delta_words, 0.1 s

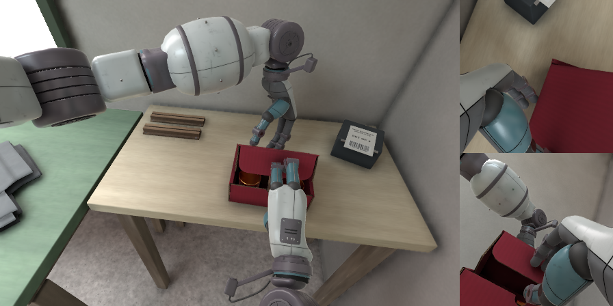R 119 408 330, 11 37 92, 5 -93 37, 34, tips 22 32 154, 30 86 155, 6 87 153. L 112 426 472, -41 74 -54, -61 -66 -44, 87, tips 21 -4 153, 30 -112 155, 6 -112 154. Base. Camera 522, 2 70 71, 100 -3 0

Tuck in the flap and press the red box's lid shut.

R down 1 tipnear 3 close 4t500500500i500497499m500497501 L down 1 near 2 ccw 1 close 1t500500500i501502500m500500500 B500500500
